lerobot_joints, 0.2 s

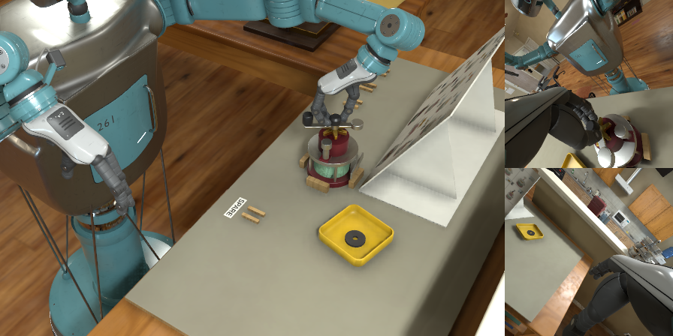R joints 140 69 -82 118 -85 99 -130, 433 -305 316, 0 0 -100, 100 0 0, 96, tips 15 -12 123, 21 106 124, 4 106 125. L joints 112 19 -95 36 132 -114 -112, 567 197 163, 0 0 -100, 75 66 0, 17, tips 16 -30 124, 24 -60 125, 6 -64 126. Torso joints 221. Base. Camera 993 -702 944, -42 60 -68, 83 55 -3
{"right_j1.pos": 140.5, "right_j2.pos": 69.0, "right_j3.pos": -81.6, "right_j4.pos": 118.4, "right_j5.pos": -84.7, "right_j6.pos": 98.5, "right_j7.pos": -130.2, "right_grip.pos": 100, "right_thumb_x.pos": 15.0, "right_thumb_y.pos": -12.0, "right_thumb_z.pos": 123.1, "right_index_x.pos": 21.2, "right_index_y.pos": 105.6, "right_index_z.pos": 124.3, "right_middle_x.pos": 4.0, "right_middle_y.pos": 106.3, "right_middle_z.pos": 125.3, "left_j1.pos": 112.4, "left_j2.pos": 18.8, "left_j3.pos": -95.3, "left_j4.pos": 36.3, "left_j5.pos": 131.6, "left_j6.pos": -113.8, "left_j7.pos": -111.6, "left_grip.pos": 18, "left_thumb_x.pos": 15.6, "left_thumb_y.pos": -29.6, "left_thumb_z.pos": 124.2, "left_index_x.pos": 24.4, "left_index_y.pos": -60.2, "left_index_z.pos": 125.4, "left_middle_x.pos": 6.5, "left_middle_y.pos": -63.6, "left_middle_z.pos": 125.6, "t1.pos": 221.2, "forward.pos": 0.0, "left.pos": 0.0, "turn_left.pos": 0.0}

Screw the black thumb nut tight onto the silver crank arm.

{"right_j1.pos": 140.6, "right_j2.pos": 68.9, "right_j3.pos": -81.5, "right_j4.pos": 118.3, "right_j5.pos": -84.6, "right_j6.pos": 98.7, "right_j7.pos": -130.2, "right_grip.pos": 100, "right_thumb_x.pos": 15.0, "right_thumb_y.pos": -12.0, "right_thumb_z.pos": 123.1, "right_index_x.pos": 21.2, "right_index_y.pos": 105.6, "right_index_z.pos": 124.3, "right_middle_x.pos": 4.0, "right_middle_y.pos": 106.3, "right_middle_z.pos": 125.3, "left_j1.pos": 113.8, "left_j2.pos": 30.6, "left_j3.pos": -95.2, "left_j4.pos": 54.6, "left_j5.pos": 134.9, "left_j6.pos": -96.6, "left_j7.pos": -87.7, "left_grip.pos": 20, "left_thumb_x.pos": 15.7, "left_thumb_y.pos": -29.4, "left_thumb_z.pos": 123.9, "left_index_x.pos": 24.4, "left_index_y.pos": -62.2, "left_index_z.pos": 125.4, "left_middle_x.pos": 6.5, "left_middle_y.pos": -65.7, "left_middle_z.pos": 125.6, "t1.pos": 220.1, "forward.pos": -0.1, "left.pos": 0.2, "turn_left.pos": 0.0}
